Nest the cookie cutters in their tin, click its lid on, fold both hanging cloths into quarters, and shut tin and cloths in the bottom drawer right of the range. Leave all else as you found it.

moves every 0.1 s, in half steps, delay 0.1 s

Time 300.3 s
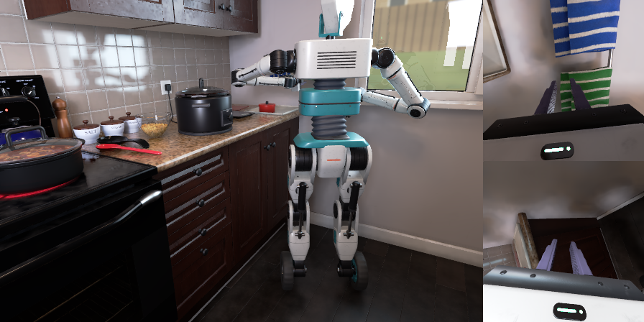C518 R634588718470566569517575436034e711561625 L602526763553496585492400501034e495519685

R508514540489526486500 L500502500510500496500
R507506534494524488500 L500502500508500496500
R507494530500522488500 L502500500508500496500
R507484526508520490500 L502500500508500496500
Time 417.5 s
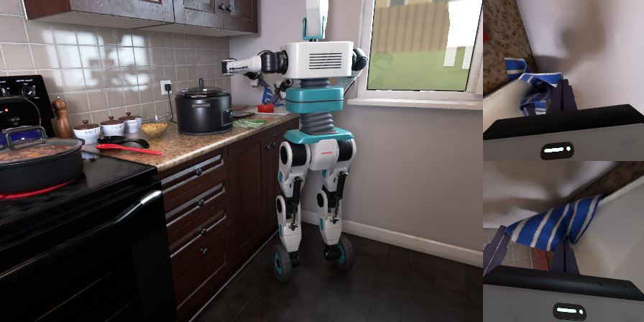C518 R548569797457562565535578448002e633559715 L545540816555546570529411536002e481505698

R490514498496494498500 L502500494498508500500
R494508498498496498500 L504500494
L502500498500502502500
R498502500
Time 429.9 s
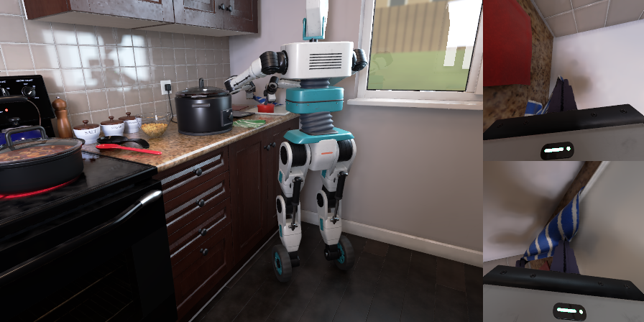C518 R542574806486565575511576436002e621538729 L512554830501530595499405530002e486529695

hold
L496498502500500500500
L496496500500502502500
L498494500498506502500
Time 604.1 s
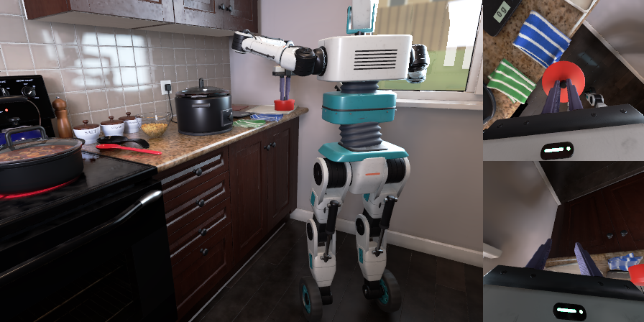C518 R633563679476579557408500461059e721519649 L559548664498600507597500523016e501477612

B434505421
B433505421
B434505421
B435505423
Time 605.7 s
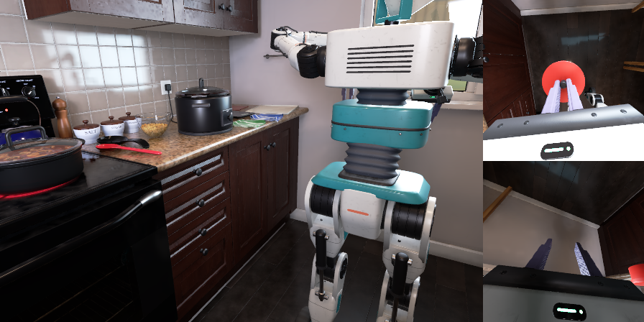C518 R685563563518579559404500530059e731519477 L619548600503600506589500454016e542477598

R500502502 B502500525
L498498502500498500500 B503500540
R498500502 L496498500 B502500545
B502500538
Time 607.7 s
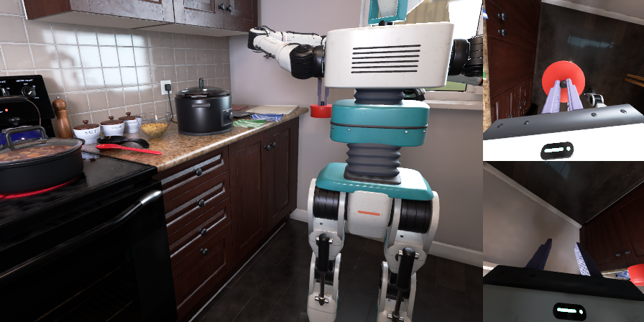C518 R663563583503579562400500505059e729519509 L591548603501600507598500478016e517477583

B501500517
B501500517
B501500517
B501500516
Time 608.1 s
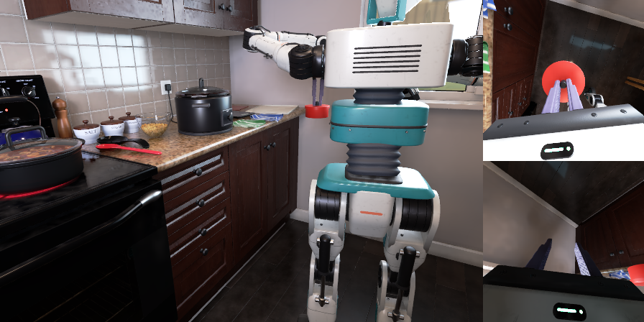C518 R658563586500579562400500500059e728519517 L585548603501600507599500483016e512477578

B501500516
B501500516
B501500515
B501500514
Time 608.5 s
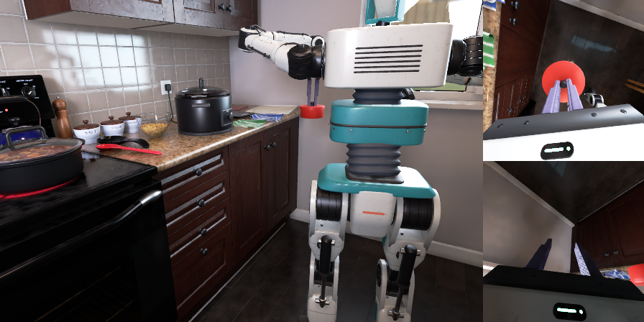C518 R653563589497579562400500495059e726519523 L579548602501600507599500488016e508477574

B501500513
B501500512
B501500510
B500500509
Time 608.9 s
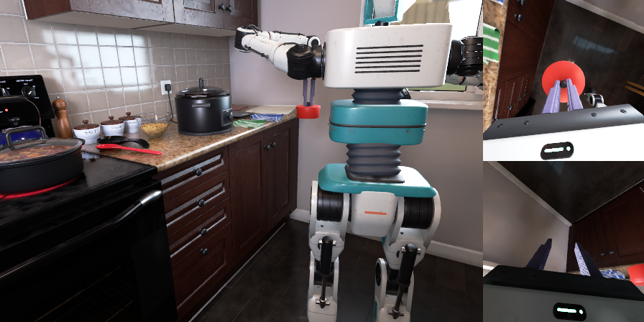C518 R649563592494579561400500491059e724519530 L574548601500600507600500492016e504477570

B500500508
L500498498 B500500506
B501500505
hold
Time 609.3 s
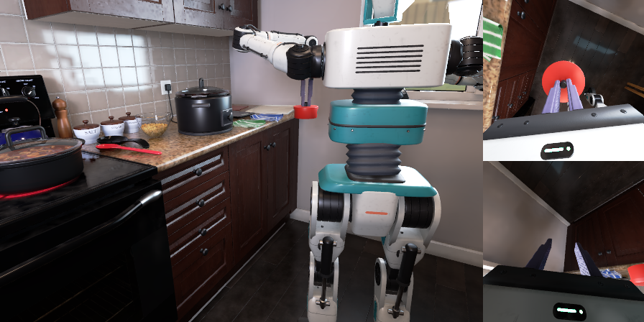C518 R647563593493579561401500489059e723519532 L572548601500600507600500494016e502477568

hold
B500500501
hold
hold
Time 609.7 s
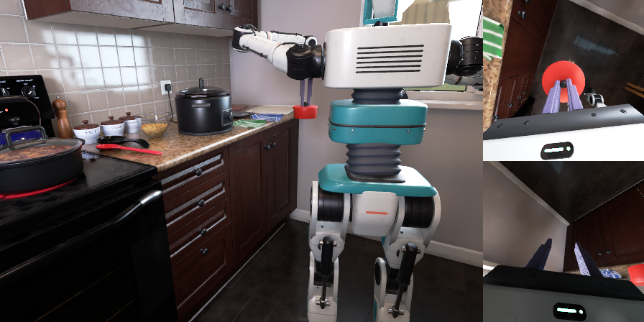C518 R646563593493579561401500488059e723519533 L571548601500600507600500495016e502477567

B500500502
B500500503
B500500503
B500500503
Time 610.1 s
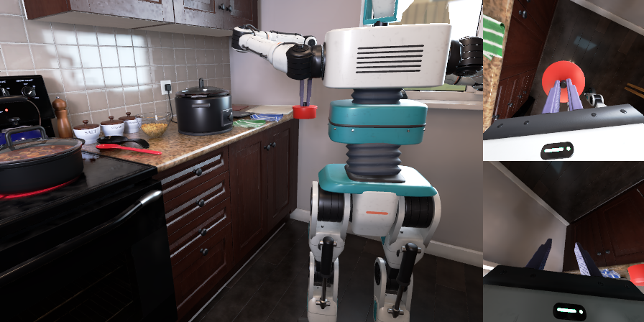C518 R645563593493579561401500488059e723519533 L571548601500600507600500495016e501477567

B500500504
B500500505
B501500505
B501500506
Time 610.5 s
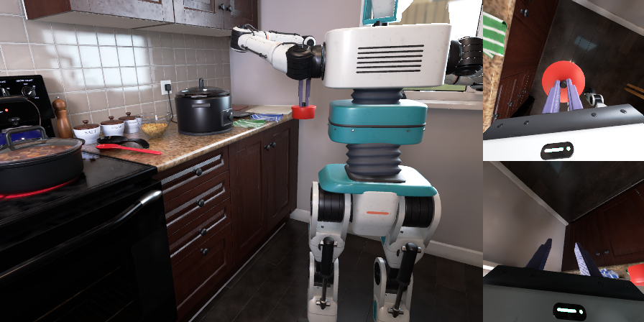C518 R644563594492579561401500486059e722519535 L569548600500600507600500497016e500477566

B500500506
B500500506
B500500507
B501500508
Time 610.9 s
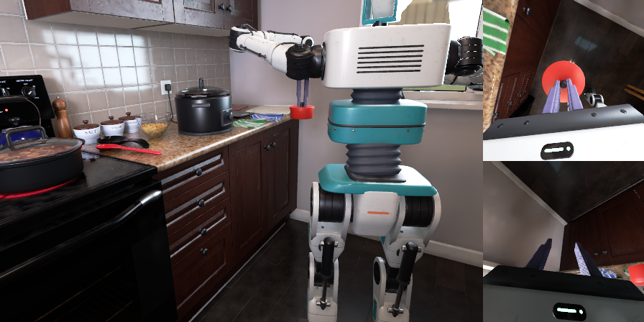C518 R642563595491579561401500485059e721519537 L567548600500600507600500499016e499477564

B501500508
B500500507
B500500508
B501500508
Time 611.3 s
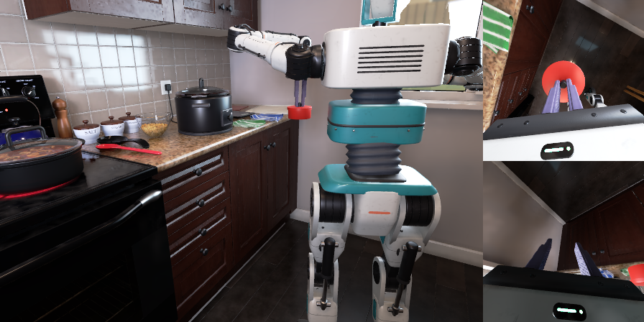C518 R639563596489579561402500482059e720519541 L564548599500600507600500501016e496477561

B501500508
B500500508
B500500509
B501500509
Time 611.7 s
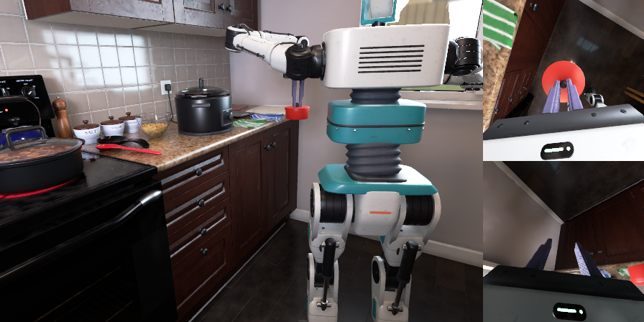C518 R636563597487579560402500479059e718519544 L561548598500600507600500504016e495477558

B501500509
B501500509
B500500509
B500500508
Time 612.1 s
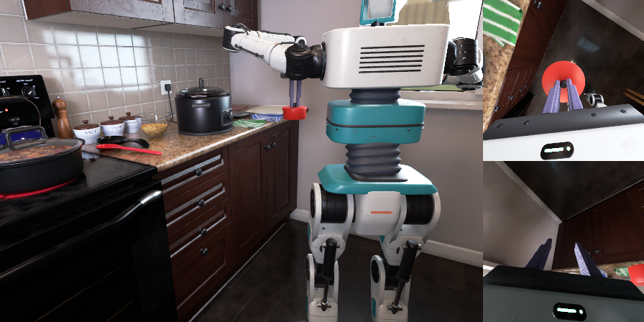C518 R633563599486579560403500477059e717519547 L558548597499600507600500506016e493477556

B501500508
B501500508
B500500508
B500500508
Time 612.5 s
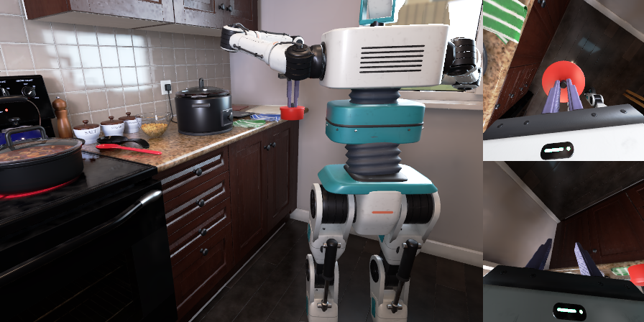C518 R630563600484579560403500474059e715519551 L555548596499600507600500509016e491477553

B501500507
B501500507
B500500507
B500500506
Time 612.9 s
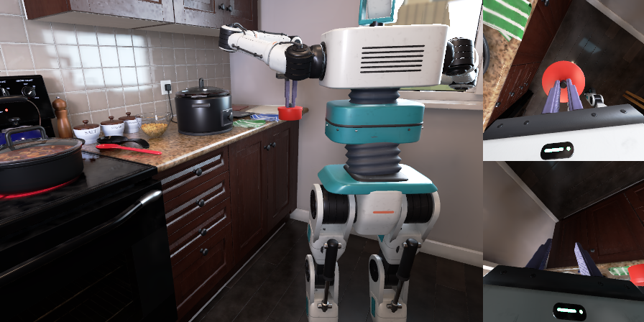C518 R627563600483579559404500472059e713519554 L552548595499600507599500512016e489477551

B500500506
B501500505
B501500505
B500500504
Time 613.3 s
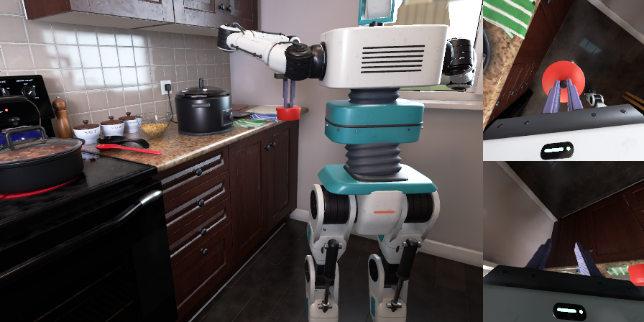C518 R626563601482579559405500470059e712519556 L551548595499600507599500513016e488477549

B500500504
B500500503
B500500503
B500500502
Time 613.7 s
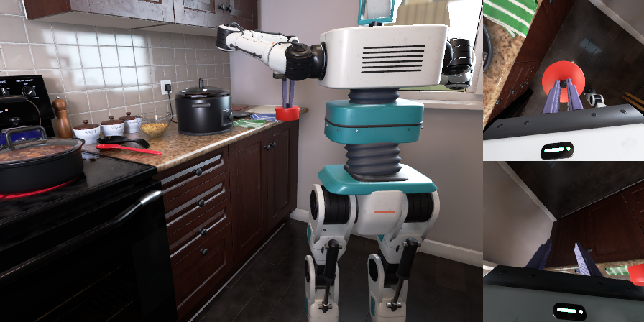C518 R625563601481579559405500469059e712519556 L550548594499600507599500514016e488477548

B500500502
hold
hold
B501500509
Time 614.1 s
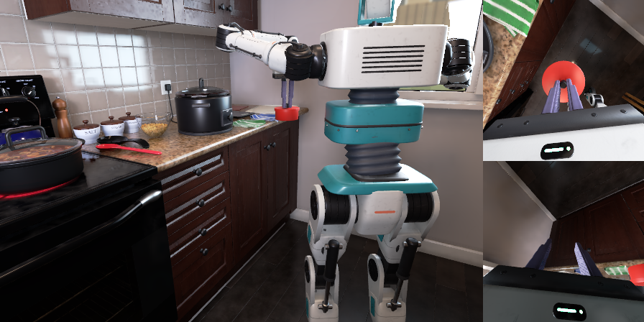C518 R624563601481579559405500469059e711519557 L549548594499600507599500515016e487477547

B502500525
B502500538
L496500500 B502500541
L498498498 B502500532
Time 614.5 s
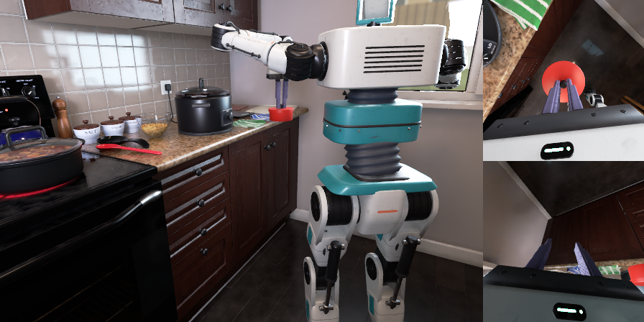C518 R612563603475579556409500460059e704519568 L538548589498600507597500524016e482477536

B501500515
L504498502
B500500500
B501500503
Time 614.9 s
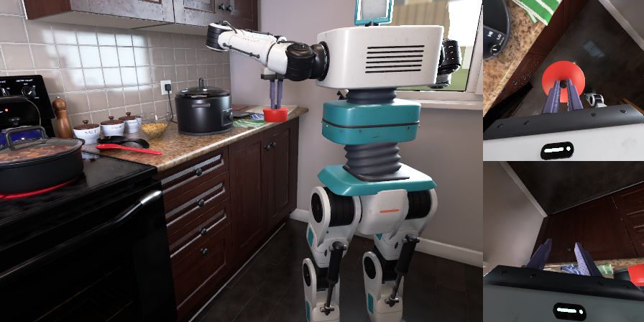C518 R609563604474579556410500457059e701519571 L536548587498600507596500527016e480477533

B501500506
R500500500 B500500508
B500500509
B501500510
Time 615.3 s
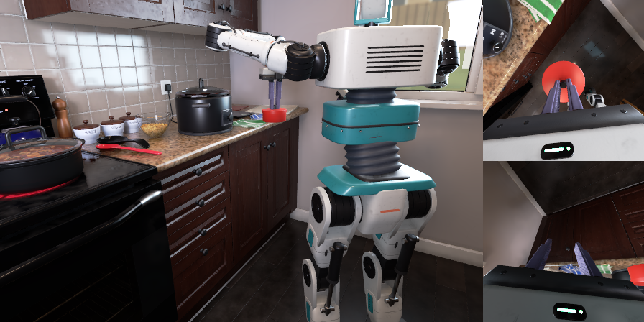C518 R607563604472579555411500455059e699519574 L534548586498600507596500529016e480477531

L500498500 B501500511
B501500513
B501500514
B501500515
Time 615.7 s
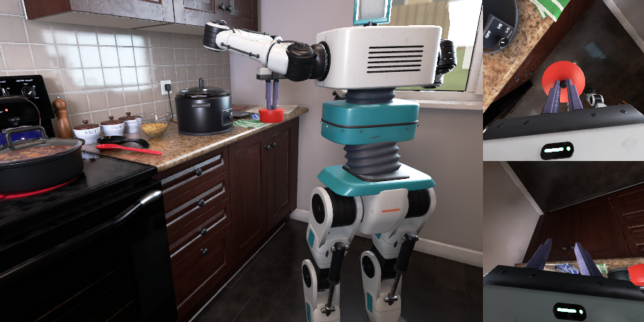C518 R602563605470579554412500452059e696519578 L530548583498600507594500533016e478477526

B501500515
B501500516
B501500517
B501500517
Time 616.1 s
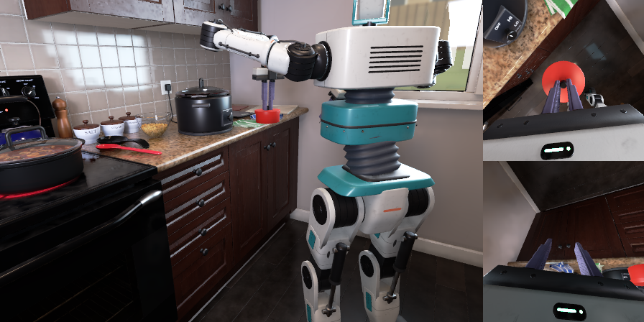C518 R596563605468579552415500447059e691519583 L525548580497600507593500538016e476477520

B501500517
B501500517
B501500517
B501500516
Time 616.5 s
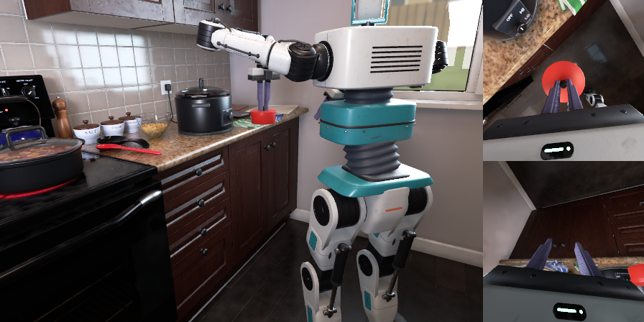C518 R590563605465579551418500443059e686519588 L520548576497600506591500543016e474477514

B501500516
B501500515
B501500514
B501501514
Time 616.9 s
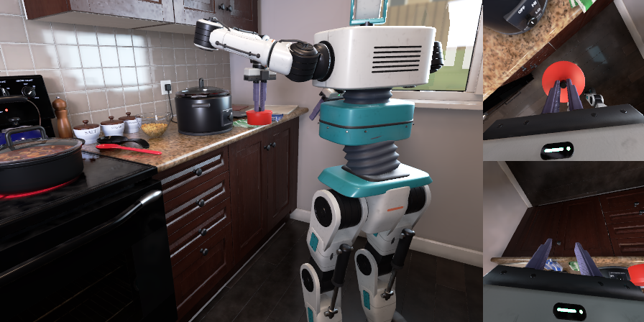C518 R584563604463579549421500439059e681519592 L516548573497600506588500547016e473477508

B501501513
B501500511
B500499510
B500500509
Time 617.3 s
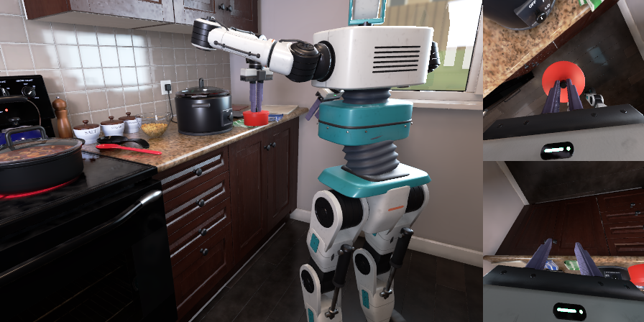C518 R580563604461579548423500436059e677519595 L513548570496600506587500550016e472477504

B501500507
B501500505
B500500504
hold
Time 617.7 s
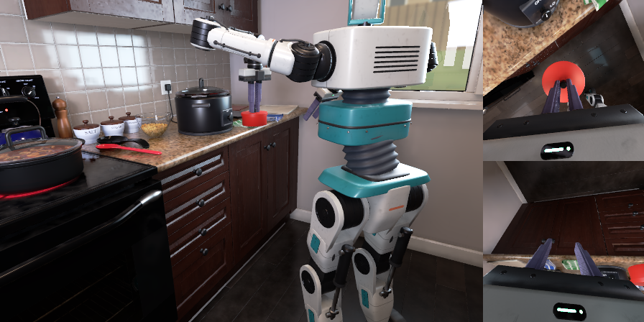C518 R578563604460579547424500435059e675519596 L511548568496600506586500551016e472477502

hold
B500500501
hold
B500500502
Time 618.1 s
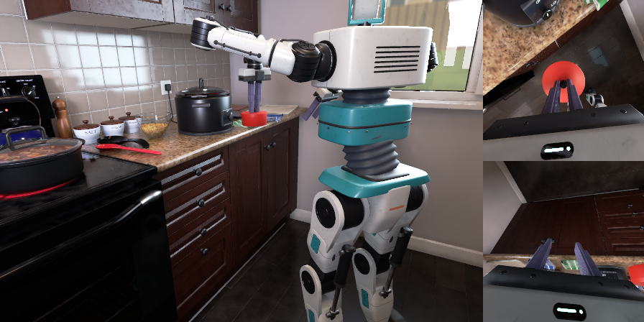C518 R577563604460579547424500435059e675519597 L511548568496600506586500552016e472477501

B500500502
B500500503
B501500503
B501500504
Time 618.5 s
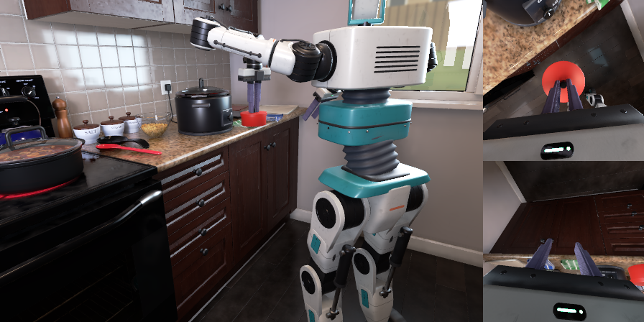C518 R576563603459579546425500434059e674519597 L510548567496600506585500552016e472477500

B500500504
B500500505
B500500505
B500500506
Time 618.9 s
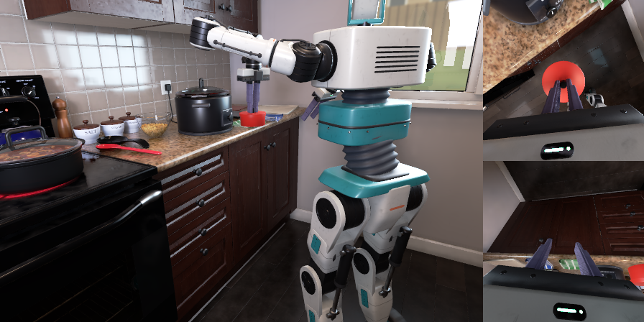C518 R574563603459579546426500433059e672519599 L509548566496600506584500554016e472477498

B501500506
B501500507
B500500507
B500500507
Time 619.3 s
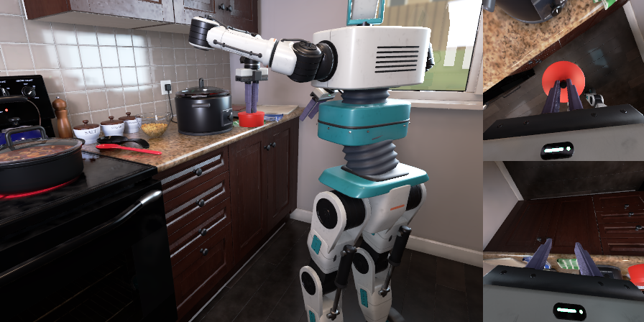C518 R572563603458579545427500431059e670519600 L507548564496600506583500555016e472477496

B501500507
B501500508
B500500509
B500500509
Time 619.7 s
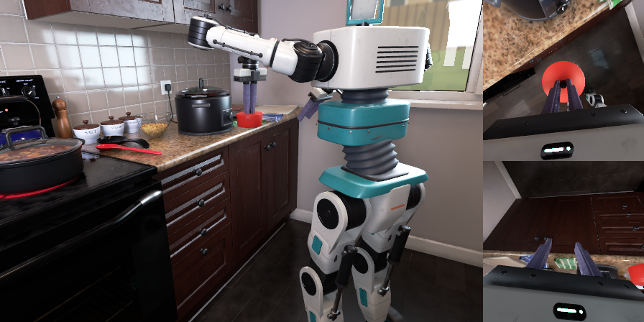C518 R569563602457579544429500430059e668519602 L506548562496600506582500557016e471477494

B501500508
B501500508
B500500509
B500500509
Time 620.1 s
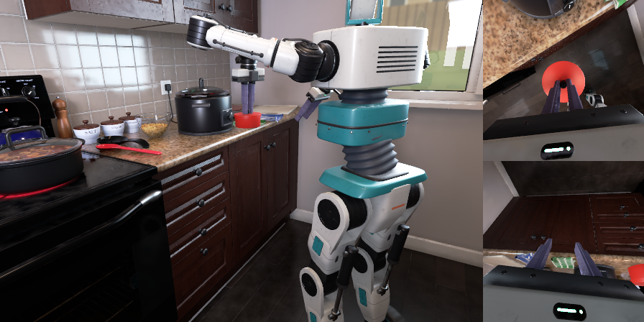C518 R566563601455579543431500428059e664519604 L503548560496600506580500560016e471477489

B501500508
B501500508
B501500509
B500500509
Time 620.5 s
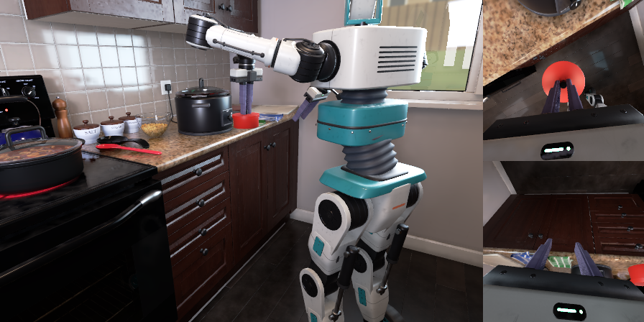C518 R563563601454579541433500426059e660519606 L501548557496600505579500562016e471477486

B500500508
B500500508
B501500508
B501500508
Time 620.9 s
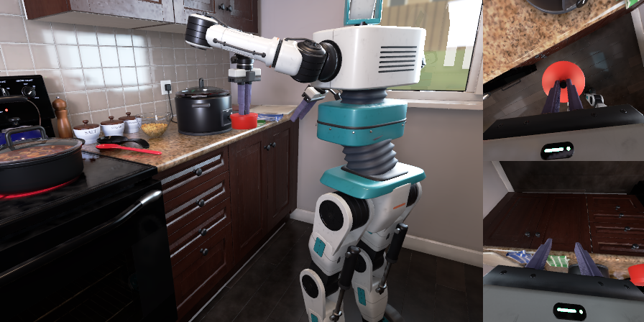C518 R560563600453579540435500424059e657519607 L500548555495600505577500564016e471477483

B501500507
B500500506
B500500506
B500500506
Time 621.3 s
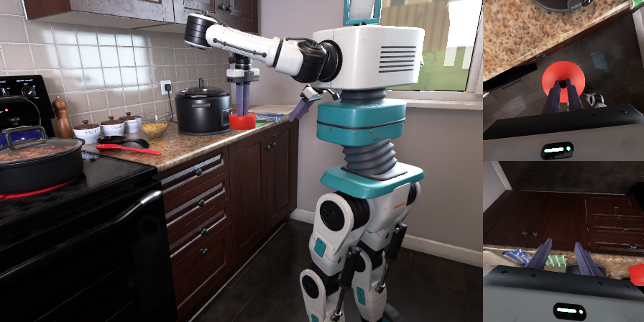C518 R558563599452579539436500423059e655519609 L498548553495600505576500565016e471477480

B501500506
B501500506
B500500505
B500500504
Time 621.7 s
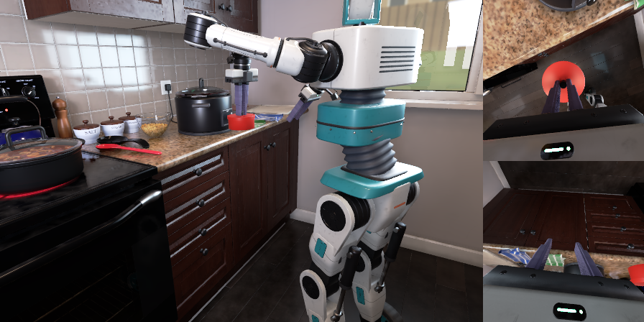C518 R556563599452579538438500422059e653519610 L497548551495600505575500567016e471477479

B500500503
B500500503
B500500503
hold
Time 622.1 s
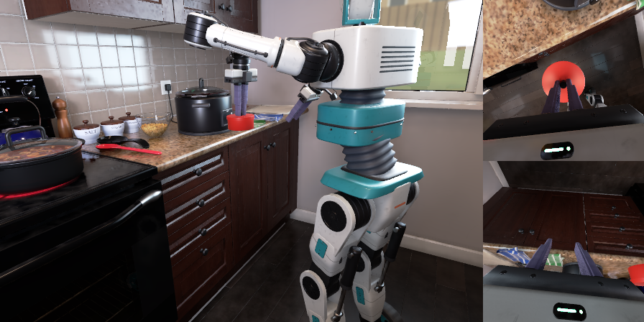C518 R555563598451579538439500421059e652519610 L497548550495600505574500567016e471477477

B500500501
hold
B500500503
B501500515
B502500531
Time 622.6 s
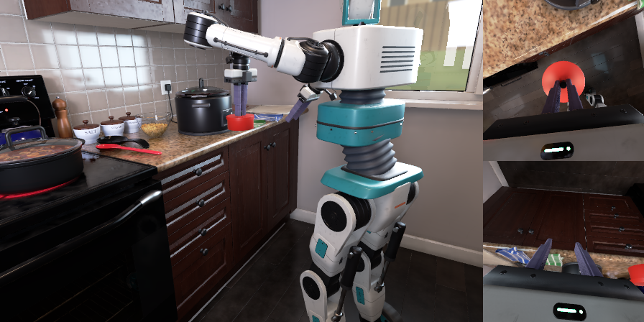C518 R554563597451579537439500420059e649519611 L496548549495600505573500568016e472477475

R498500498 L498500498 B503500541
B503500540
R500500500 B502500528
hold
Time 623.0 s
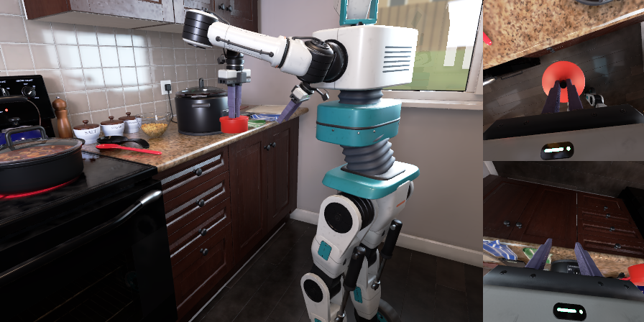C518 R541563592447579532449500414059e634519617 L489548537495600505565500576016e474477460

B500500501
R502500502 L502498502 B500500501
B500500504
B500500506
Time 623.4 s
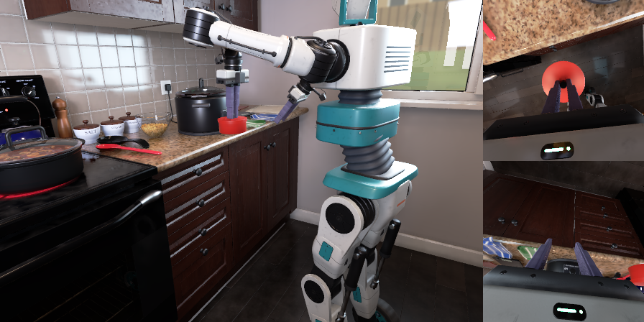C518 R540563592447579531450500413059e634519617 L489548536494600504564500577016e474477460

B501500508
B501500509
L500498500 B501500511
B500500512
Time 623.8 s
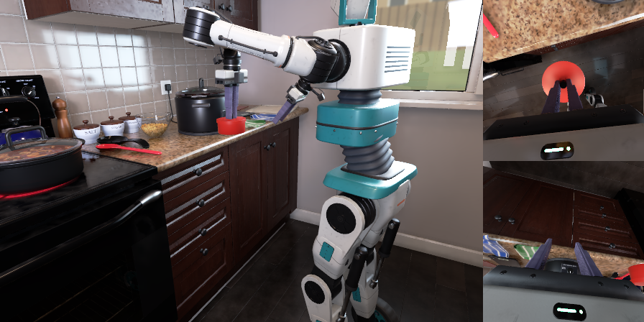C518 R537563590446579530452500412059e631519618 L488548534494600504562500578016e474477458

B500500513
B501500514
B501500515
R500500500 B501500515
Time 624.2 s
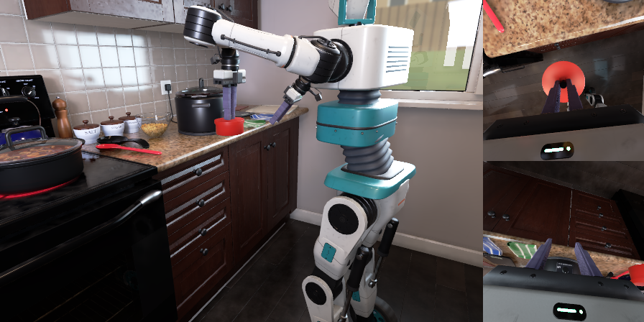C518 R533563588445579528456500410059e626519619 L486548529494600504559500581016e476477453

B501500516
B501500517
B501500517
B501500517
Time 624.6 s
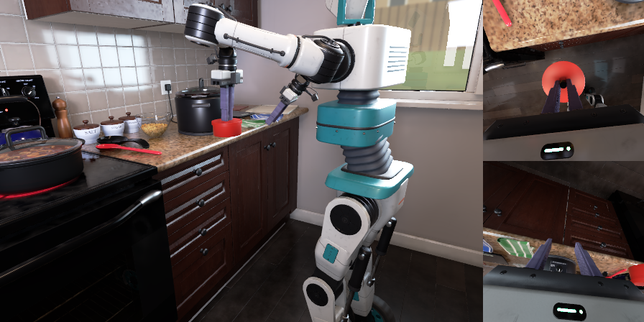C518 R528563584443579524461500408059e617519621 L484548523494600504554500584016e478477445

B501500517
B501500517
B502500516
B501500516
